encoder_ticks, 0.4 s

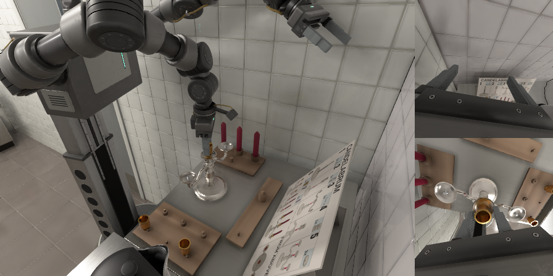R joints 113 7 -127 99 -53 17 -11, 521 -98 1060, 0 0 -100, 19 -98 0, 42. L joints 116 -22 132 31 47 3 47, 845 3 1371, 75 -40 -53, -46 -89 2, 110. Torso joints 854. Camera 742 -690 1507, -29 79 -54, 95 31 -5
3329,2129,599,3173,1443,2244,1924,42,3366,1797,3550,2396,2587,2078,2578,110,854

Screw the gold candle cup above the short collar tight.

3334,2126,593,3175,1451,2246,1317,42,3366,1798,3551,2394,2587,2079,2579,110,854
